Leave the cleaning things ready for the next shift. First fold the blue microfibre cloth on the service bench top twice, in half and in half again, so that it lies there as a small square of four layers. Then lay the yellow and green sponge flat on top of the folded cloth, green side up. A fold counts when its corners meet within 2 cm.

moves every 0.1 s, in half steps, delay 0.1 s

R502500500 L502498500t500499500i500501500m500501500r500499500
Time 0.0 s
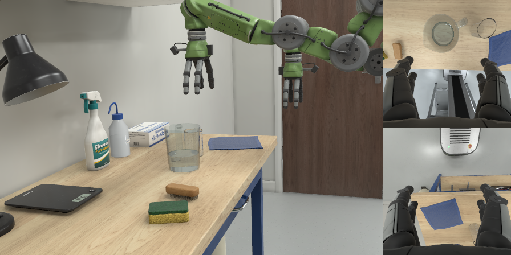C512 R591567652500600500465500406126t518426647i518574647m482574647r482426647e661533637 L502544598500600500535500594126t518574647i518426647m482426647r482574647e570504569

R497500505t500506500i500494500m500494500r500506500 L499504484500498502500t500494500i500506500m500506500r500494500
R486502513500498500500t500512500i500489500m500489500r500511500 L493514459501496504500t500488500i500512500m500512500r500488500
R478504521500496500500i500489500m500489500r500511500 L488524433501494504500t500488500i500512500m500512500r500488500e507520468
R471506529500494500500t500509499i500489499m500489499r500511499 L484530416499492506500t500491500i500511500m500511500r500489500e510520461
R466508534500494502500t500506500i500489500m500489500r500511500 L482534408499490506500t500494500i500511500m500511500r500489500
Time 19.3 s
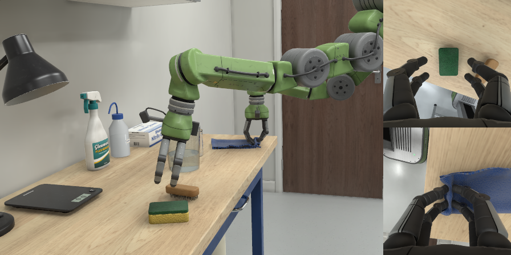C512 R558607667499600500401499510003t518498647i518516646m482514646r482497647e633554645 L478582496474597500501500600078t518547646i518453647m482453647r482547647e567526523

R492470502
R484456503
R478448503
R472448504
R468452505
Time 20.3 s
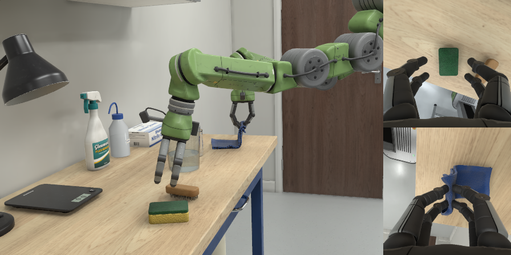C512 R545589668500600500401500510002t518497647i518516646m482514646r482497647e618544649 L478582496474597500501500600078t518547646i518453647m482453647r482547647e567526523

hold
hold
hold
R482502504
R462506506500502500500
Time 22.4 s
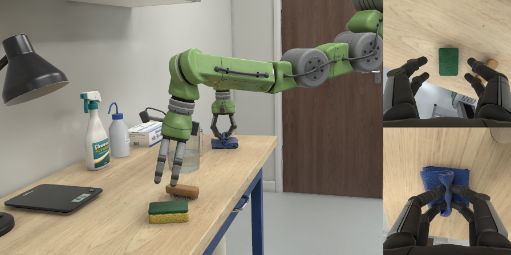C512 R527601671500600500401500511009t518489645i518514644m482513645r482492645e602538652 L478582496474597500501500600078t518547646i518453647m482453647r482547647e567526523

R498488502t500491500i500510501m500510501r500487500
R498480502t500499500i500503500r500497500
R497470503i500499500m500499500
R497462505t500502500
R500452510m500499500r500501500
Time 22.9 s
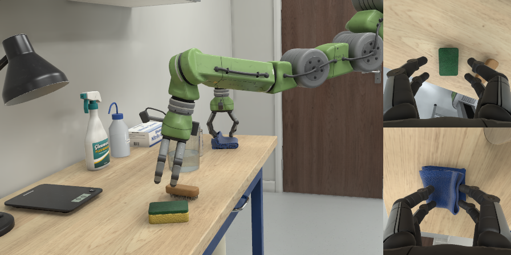C512 R525597671500600500401500511047t518469646i518531646m482531647r482469646e601536652 L478582496474597500501500600078t518547646i518453647m482453647r482547647e567526523

R503446516i500499500r500501500
R505446523
R509452531
R509460531
R506470527
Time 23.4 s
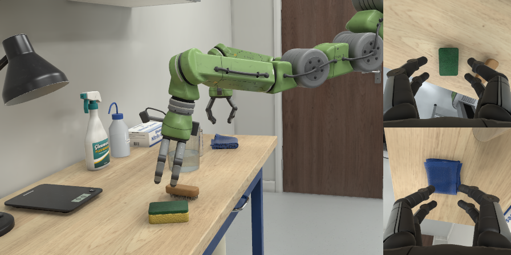C512 R525584676500600500401500511045t518469646i518530646m482530647r482470646e599532655 L478582496474597500501500600078t518547646i518453647m482453647r482547647e567526523

R504484518
hold
hold
R504498499
R507498505500502500500 L504502501
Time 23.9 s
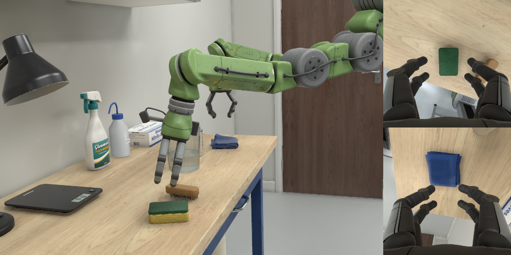C512 R526580680500600500401500511045t518469646i518530646m482530647r482470646e599530657 L478582496474597500501500600078t518547646i518453647m482453647r482547647e567526523

R518498527500506500500 L504520507501496496500
R532500552500512500500 L503540512500494492500
R544500572500518500500 L500556510500494492500
R551498585500520500500 L501564506
R554498591500520500500 L503562503
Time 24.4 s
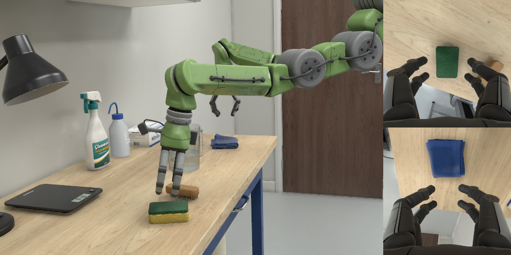C512 R531580689500600500402500520045t518469646i518530646m482530647r482470646e602531661 L478591497479598500498500600078t518547646i518453647m482453647r482547647e565526523

R555498592500522500500 L504556501
R556498590500522500500 L504542501
R554498591500522500500 L504528501
R552500589500520500500 L504514501
R551500585502520500500
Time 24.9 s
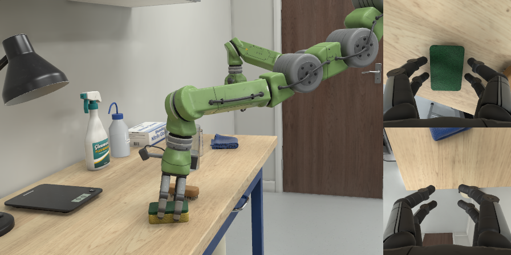C512 R545580714500600499408500539045t518469646i518530646m482530647r482470646e609532672 L478604498479598500497499600078t518547646i518453647m482453647r482547647e563529523

R544498570502516500500 L502498502
R533500550500512500500
R518498527
R508498507502502500500
hold
